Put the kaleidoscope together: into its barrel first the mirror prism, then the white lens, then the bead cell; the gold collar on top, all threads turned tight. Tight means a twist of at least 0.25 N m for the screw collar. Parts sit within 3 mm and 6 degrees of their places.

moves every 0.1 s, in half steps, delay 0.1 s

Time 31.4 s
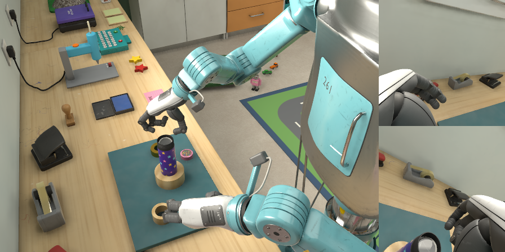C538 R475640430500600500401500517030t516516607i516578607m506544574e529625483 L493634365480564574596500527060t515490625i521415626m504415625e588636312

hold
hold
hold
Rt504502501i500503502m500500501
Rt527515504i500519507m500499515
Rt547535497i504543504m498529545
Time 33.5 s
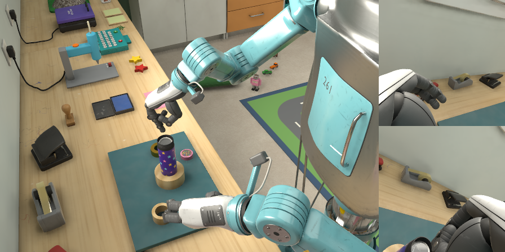C538 R475637430500600500401500516000t523546582i517549625m506544576e529625483 L493634365480564574596500527060t515490625i521415626m504415625e588636312

R501524509t498499499
R501524509
R501516506
hold
R500502500
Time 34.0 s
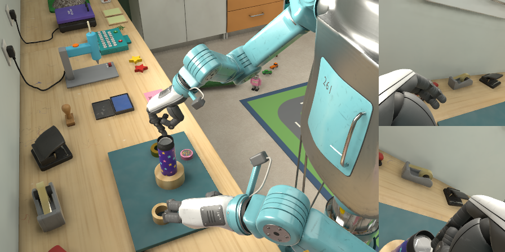C538 R476642431500600500401500517000t521545581i517548625m506544574e531626485 L493634365480564574596500527060t515490625i521415626m504415625e588636312

hold
hold
R498504501
R498508501
R498512501e500498507
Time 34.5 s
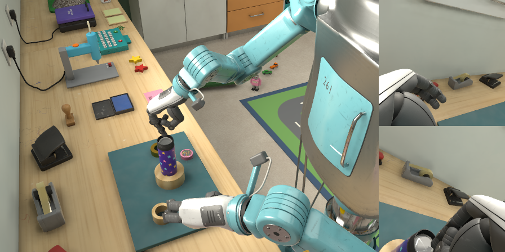C538 R475643431500600500401500517000t521545581i517548625m506544574e532627485 L493634365480564574596500527060t515490625i521415626m504415625e588636312

R498512501
R498510501
R501508502
R501508502i500498500
R500510500
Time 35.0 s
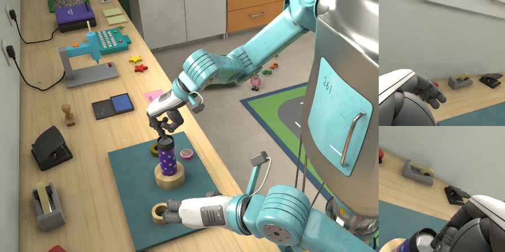C538 R475645432500600500401500517000t521545581i517548624m506544574e532627487 L494634365480564574596500527060t515490625i521415626m504415625e588636312

R500510500502500499500i500501500
R502512499
Ri500502501
Ri499502501
Ri499503501
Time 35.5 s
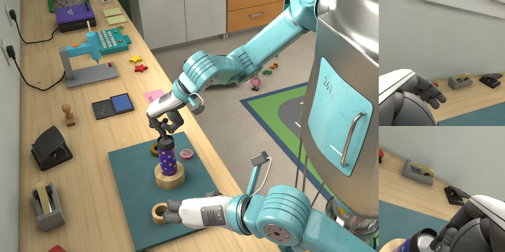C538 R475646431499600500401499517000t521544580i518544623m506544574e532627486 L494634365480564574596500527060t515490625i521415626m504415625e588636312

Ri499504501
Ri499506502
Ri499507502
R502506503
R502504503i499506502
R500504504i498508503
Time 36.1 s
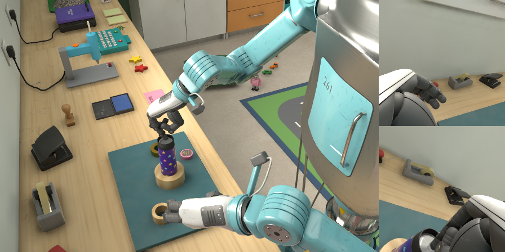C538 R475646432500600500401499516000t521544580i518547624m506544574e532627486 L494634365480564574596500527060t515490625i521415626m504415625e588636312

R500502504i498508503
Ri499506502
R499504506i499502500
hold
R499504506i500501500
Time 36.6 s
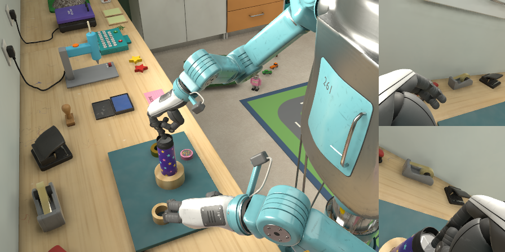C538 R475645432500600500401500516000t521544580i517549625m506544574e532627487 L494634365480564574596500527060t515490625i521415626m504415625e588636312

R500504504i499504501
R500504504
hold
R499506503
R500508500i499505502
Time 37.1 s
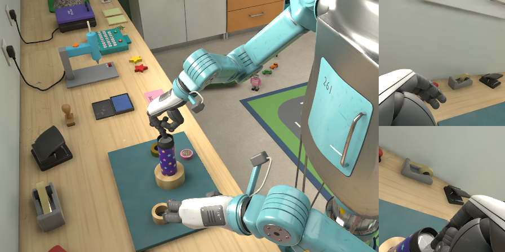C538 R475646433500600500401500516000t521544580i517547624m506544574e532627487 L494634365480564574596500527060t515490625i521415626m504415625e588636312

R500510500i499506502
R502512499
Ri499505501
hold
Ri500502501
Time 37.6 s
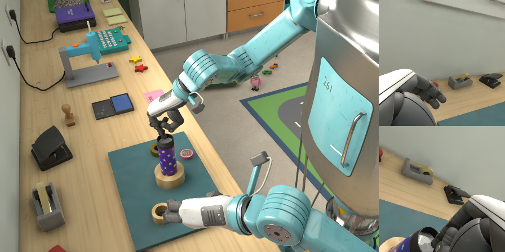C538 R475646433500600500401500516000t521544580i517550625m506544574e533627487 L494634365480564574596500527060t515490625i521415626m504415625e588636312

Ri499507502
Ri500501500
hold
Ri500499500
hold
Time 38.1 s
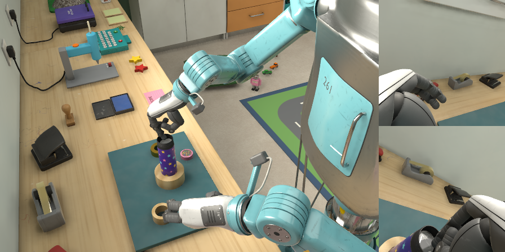C538 R475647433500600500401500516000t521544580i517549624m506544574e533627487 L494634365480564574596500527060t515490625i521415626m504415625e588636312

hold
R501478497i499502500
R501452494i500500499
R500444493i500499500
R501454497
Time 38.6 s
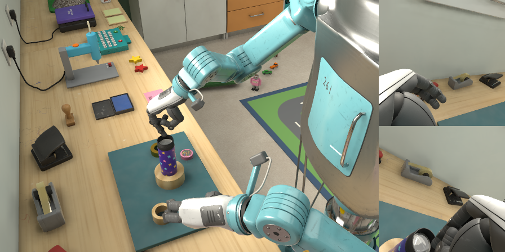C538 R475642432500600500401500517000t521544580i517549624m506544574e531626486 L493634365480564574596500527060t515490625i521415626m504415625e588636312

R500472500
hold
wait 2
Rt500500502i499503501
Rt500499515i498517504
Rt497483537i498532504
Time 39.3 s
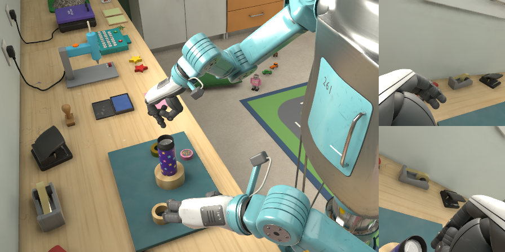C538 R475636432500600501401500517000t521544582i517550625m506544574e528624484 L493634365480564574596500527060t515490625i521415626m504415625e588636312

Rt495455541i499549499
Rt496449527
Rt497461508i500528495
Rt499480498i500514496
Rt499491498
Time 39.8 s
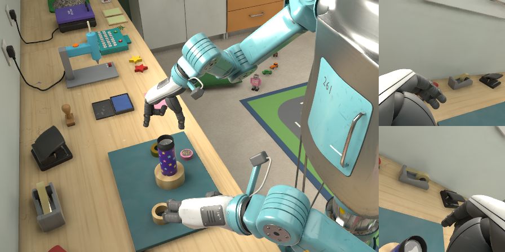C538 R475636432500600501401500517059t516497625i515598626m506544574e528624484 L493634365480564574596500527060t515490625i521415626m504415625e588636312

hold
Rt500503501i500498501
R505514511492494498500t500511501i500492501
R513534525480486498500t500515501i500488501
R521548537473482498500t500512499i500488497
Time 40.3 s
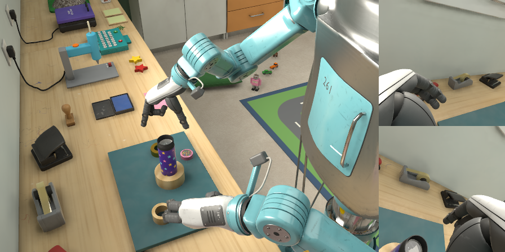C538 R476638433501600496401501513060t515495625i515597626m506544574e533626490 L493634365480564574596500527060t515490625i521415626m504415625e588636312

R523552540472480496500t500509494i500490492
R522552538472478496500t500510487i500490485e578500588
R520552539470478497500t501511484i501491485e578490583
R520552539470480497500t501506497i500498499m500500499e575486575
R521556537470480497500t499499498i499501499
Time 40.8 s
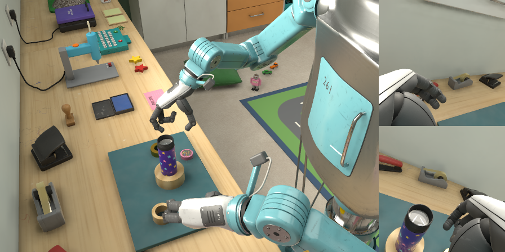C538 R482651442507596472400505493032t516514611i516579610m506544574e553626511 L493634365480564574596500527060t515490625i521415626m504415625e588636312

R517558532470480497500t499500499i500500499m501500500
R515558531470480497500t499503496i500496496m500500499
R511560526470480497500t500506497i501495497m500500497
R507564522470480497500
R504560514473482498500t500497500i500502499m500499500
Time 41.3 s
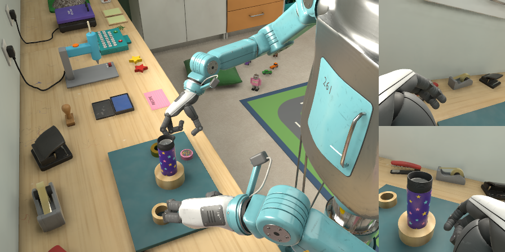C538 R487666449517585449404503473028t515517609i516576609m506544572e563621520 L494634365480564574596500527060t515490625i521415626m504415625e588636312

R501550509477486498500t501498498i500503499m500500503
R499532503486490500500
hold
Rt500500499
R502500499500500500500
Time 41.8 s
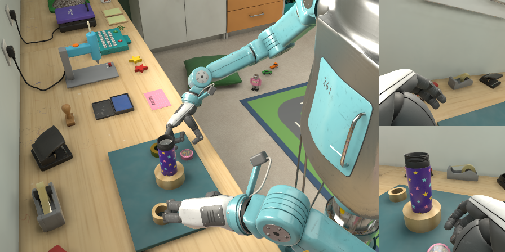C538 R487675451522577440407500464030t516516607i516578608m506544574e563624517 L493634365480564574596500527060t515490625i521415626m504415625e588636312

hold
hold
R502518499
R503536498
R502536499
R500524500
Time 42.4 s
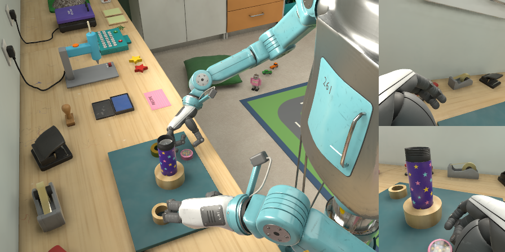C538 R488680450523577440407500464030t516516607i516578608m506544574e563626515 L493634365480564574596500527060t515490625i521415626m504415625e588636312

R500512500
hold
hold
Rt500502500i500498500
Rt500505500i500495500
hold
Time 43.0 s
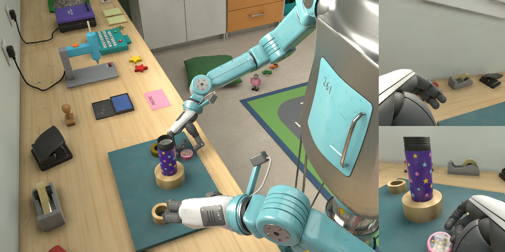C538 R488682450522577440407500464027t516518607i516576608m506544574e563627514 L493634365480564574596500527060t515490625i521415626m504415625e588636312

Rt501505500i501495500
Ri501495500
Ri501495500
Ri500495500
Rt500497499i500499499
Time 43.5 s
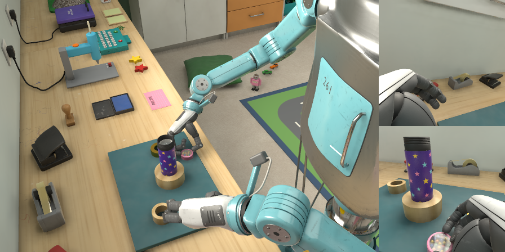C538 R488682450522577440407500464020t517522607i517570608m506544574e563627514 L493634365480564574596500527060t515490625i521415626m504415625e588636312

Rt499500499i500498499m500500499
Rt500503498i501497498m500500497
Rt500504499i501496499
R500488500t500502499i500497499m500500497
R500470500m500500497
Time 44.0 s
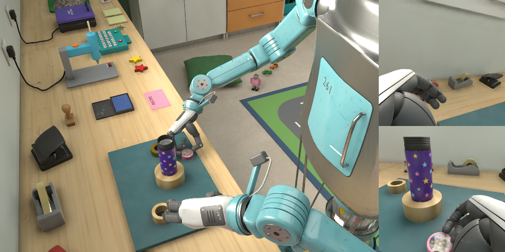C538 R488682450523577440407500464020t517522607i517570608m506544571e563627514 L493634365480564574596500527060t515490625i521415626m504415625e588636312

R500448500m500500497
R500430500499500498500t500501500
R500408500
R499394498
R497388495i501495499m500500499
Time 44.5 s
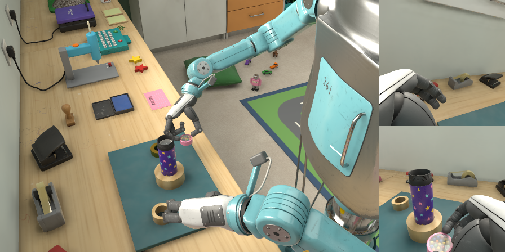C538 R488664450523576440406500465020t517522607i517569608m506544568e562620521 L493634365480564574596500527060t515490625i521415626m504415625e588636312

R492390486500500500500t499502499m500500498
R482404464t499503498m500500497
R469426439i501494498
R460458421499500498500m500501497
R457486416i501495498
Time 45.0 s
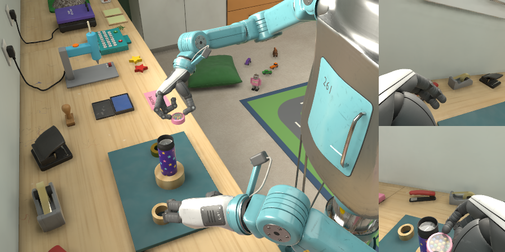C538 R482639439523577440406501465020t517522607i517569608m506544565e550615520 L493634365480564574596500527060t515490625i521415626m504415625e588636312

R465506430t499501499i500496498m500501500
R476512451m500500502
R488510477
R496504493t500501499m500499502
Rm500499502
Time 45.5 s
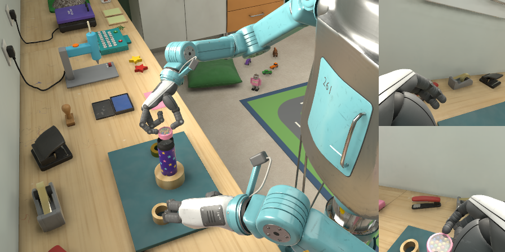C538 R476641428523576440406501465020t517522607i517569608m506544566e542620511 L493634365480564574596500527060t515490625i521415626m504415625e588636312

R500500500
hold
R500504500
R497512499501500502500
R497516499
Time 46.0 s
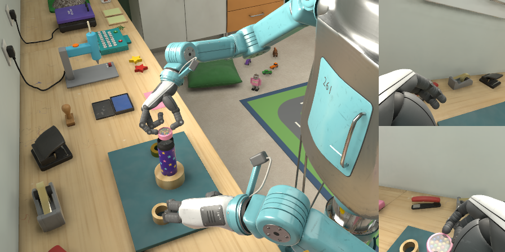C538 R476642428523577440406500465020t517522607i517569608m506544567e543620510 L493634365480564574596500527060t515490625i521415626m504415625e588636312

R498516501
R500514500
R500514500
R500512500
R500512500
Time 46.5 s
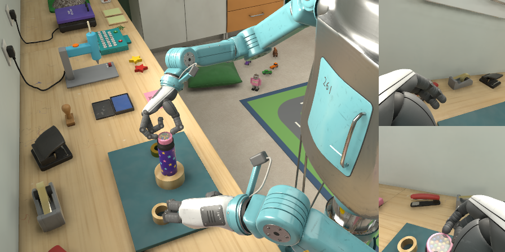C538 R475646428522577440406500465020t517522607i517569608m506544567e543621510 L493634365480564574596500527060t515490625i521415626m504415625e588636312

R500510500
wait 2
R500500500
hold
Ri500498499
Rt500501500i500499500
Rt500499500i500501500
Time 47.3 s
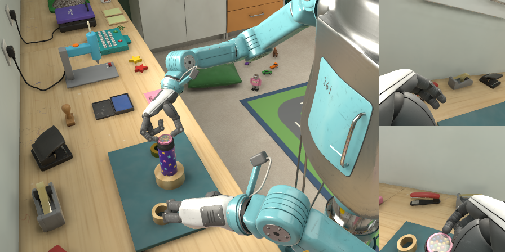C538 R475647428522577440406500465020t517522607i517569608m506544567e544622510 L493634365480564574596500527060t515490625i521415626m504415625e588636312

Rt500498500i500501500
Rt500497500i500502500
Rt499494501i499508500m500500503
Rt499496500m500500505
Ri499506500m500500505
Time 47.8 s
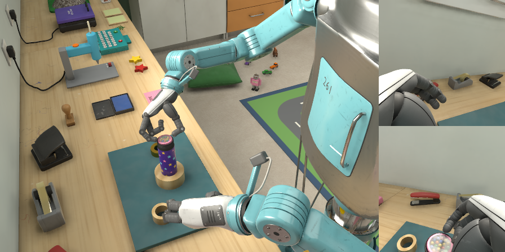C538 R475647428522577440406500465029t516516608i516576608m506544570e544622510 L493634365480564574596500527060t515490625i521415626m504415625e588636312

Rm500500504
hold
R500496500
R500476500
R500456500
R500452500
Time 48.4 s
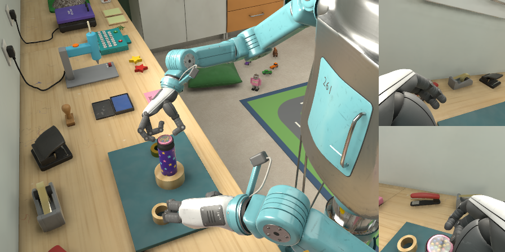C538 R475645428522577440406500465030t516516607i516578608m506544574e543621510 L493634365480564574596500527060t515490625i521415626m504415625e588636312

R500462500
R500478500
hold
R500498500
hold
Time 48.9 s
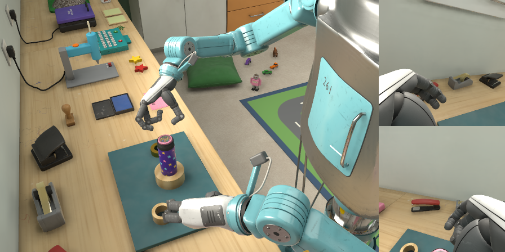C538 R476637428522577440406500465030t516516607i516578608m506544574e541619511 L493634365480564574596500527060t515490625i521415626m504415625e588636312

hold
Rt500499501i500501502m500500501
Rt501496508i501507510m499501512
Rt503487515i503517516m499509532
Rt499478515i503525512m499538547
Rt499478508i505519505m501559537
Ri504508501m501553518
